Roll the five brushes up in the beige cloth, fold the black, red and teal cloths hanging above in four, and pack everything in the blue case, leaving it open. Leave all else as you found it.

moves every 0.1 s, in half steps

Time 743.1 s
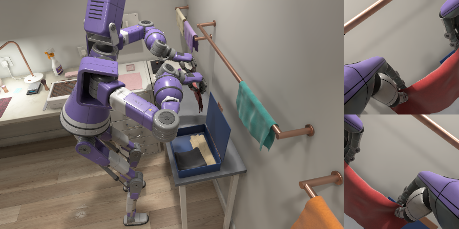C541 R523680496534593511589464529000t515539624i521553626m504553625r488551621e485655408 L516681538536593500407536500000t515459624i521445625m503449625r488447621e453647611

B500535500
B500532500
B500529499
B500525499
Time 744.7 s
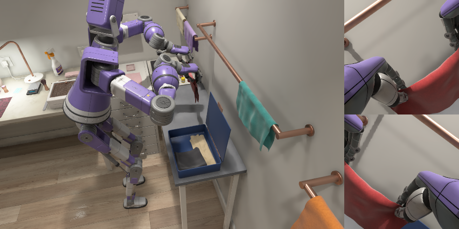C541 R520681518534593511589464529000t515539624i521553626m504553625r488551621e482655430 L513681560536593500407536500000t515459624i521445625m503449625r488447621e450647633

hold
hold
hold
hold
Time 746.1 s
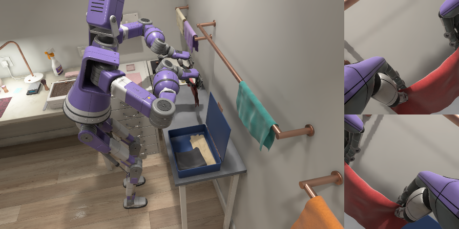C541 R521691519532594510590467529000t515539624i521553626m504553625r488551621e481659430 L514691561534594500406534500000t515459624i521445625m503449625r488447621e448651633

R505570508499500504500e495528509 L503570510499500504500e492526499
R505570510499500504500e495526509 L505570508501500504500e494524498
R505570510e494528511 L505568508e495526496
R505572508499500504500 L505570508501498504500e493528495
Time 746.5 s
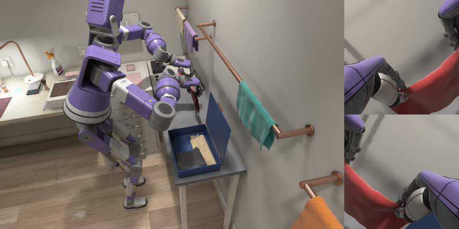C541 R522705521529595509590469530000t515539624i521553626m504553625r488551621e480665433 L515705563531595500405531500000t515459624i521445625m503449625r488447621e447656632

R504572508499500504500 L503572510e493528495
R504566508501500504500 L505566508499500504500
R504564508 L504564506
R504556506499498502500 L504556506499500502500
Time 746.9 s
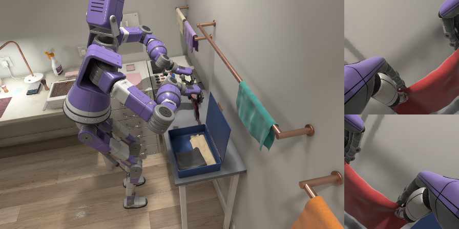C541 R523719522527596509591472530000t515539624i521553626m504553625r488551621e478671435 L516719564528596500404528499000t515459624i521445625m503449625r488447621e446662631

R503550503 L501550503
R502542501 L501542503
R500538500 L500538500
R496536501 L496536499e500512494
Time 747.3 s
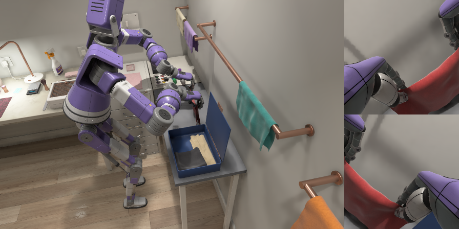C541 R523728523526596509591472531000t515539624i521553626m504553625r488551621e477676436 L516728565528596500404528499000t515459624i521445625m503449625r488447621e445667629

R492530499501500496500 L492530499501500496500
R484526496502500494500 L484526498500500494500
R479520494503500492500e488514493 L476522496500500494500
R472518496503500492500e488514493 L472518496500500494500
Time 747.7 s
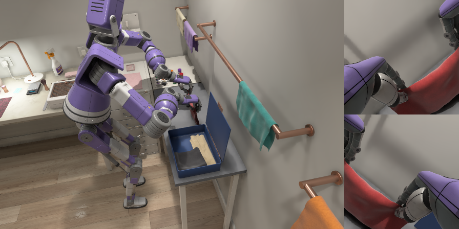C541 R520733522530595510590468530000t515539624i521553626m504553625r488551621e474679436 L512733564531595500405531499000t515459624i521445625m503449625r488447621e443670629

R470516495503502492500e483516494 L472516496501500492500
R470518495503500492500e479518493 L470516495499500491500
R472518494503500492500e479516493 L472518494499500491500
R470520494503500492500e479518493 L470520495501500492500
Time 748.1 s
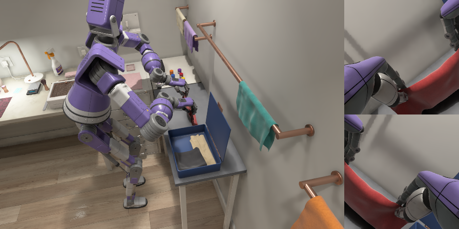C541 R514736521535593512588463529000t515539624i521553626m504553625r488551621e470682434 L507736563537593500407537499000t515459624i521445625m503449625r488447621e439674629

R472518494503500492500e481516495 L472518494501500492500
R472522494503500492500 L472522494501500492500
R474520495503500492500 L474520495499500491500
R472522494503500492500 L472522496501500492500
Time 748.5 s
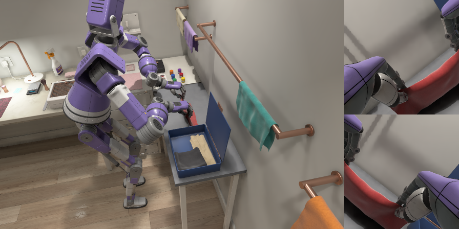C541 R508740520540591514586458529000t515539624i521553626m504553625r488551621e466686433 L501740562543590500410543499000t515459624i521445625m503449625r488447621e436678628

R472520494503500492500 L472520496501500492500
R472522494503500492500 L472522494500500494500
R472522496503500492500 L474522497498500493500
R474522497503500492500 L474522497499500491500e489514494
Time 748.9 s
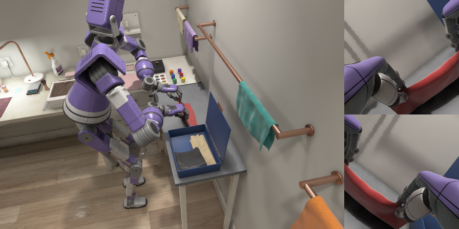C541 R503744519545588515584453528000t515539624i521553626m504553625r488551621e461689433 L496744562547588500412547499000t515459624i521445625m503449625r488447621e432682628

R474520497503500492500 L474520497501500492500
R474520495502500494500e489510502 L474518495500500494500
R476520496502500494500 L476520496499500496500
R476518496 L476520496499500496500
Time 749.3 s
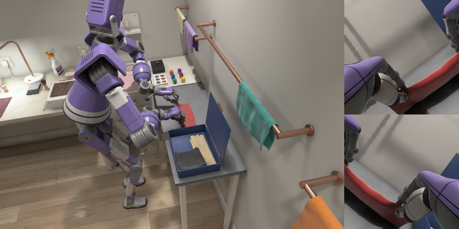C541 R498748518549586517581449527000t515539624i521553626m504553625r488551621e458692433 L491748561551586500414551499000t515459624i521445625m503449625r488447621e430684626

R476518496501500496500 L478518496499500496500
R478518496501500496500 L476516496501500496500
R478518496501500496500 L476518496501500496500
R478516496501500496500 L478518496500500494500
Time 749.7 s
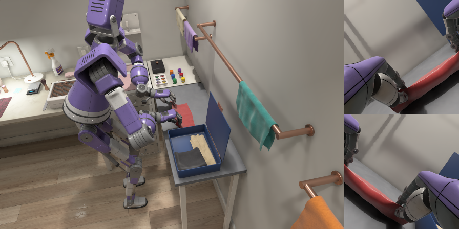C541 R493752518551584518580446527000t515539624i521553626m504553625r488551621e455694433 L486752560554584500416554499000t515459624i521445625m503449625r488447621e427687625

R476516496499500496500 L478518496
R478514496501500496500 L478514496499500496500
R480514497501500496500 L480512497
R484512496501500496500 L482510496501500498500
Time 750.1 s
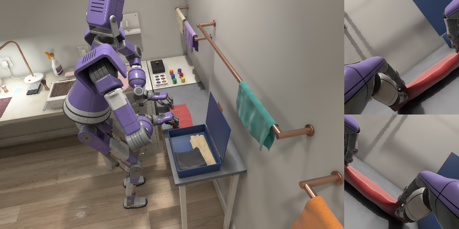C541 R489755517553583518578444526000t515539624i521553626m504552625r488551621e452696434 L482754559556583500417556499000t515459624i521445625m503449625r488447621e425690623

R486510497 L486510497501500498500
R488508498501500498500 L488508498
R490506498 L492506499e503502497
L494504500
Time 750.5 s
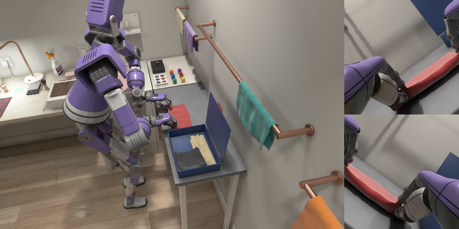C541 R487756517554582518578443526000t515539624i521553626m504552625r488551621e450697434 L480756559557582500418557500000t515459624i521445625m503449625r488447621e424691622

hold
R500500500
L500500500
hold
Ri499493498r500501500 Lm501502499
Rt500502498i500499499m500503499r500506501 Lt500499499i500499499m501497500r500495501
Rt500491500i500510500m500512500r500513501 Lt500511500i500490500m500487501r499487501
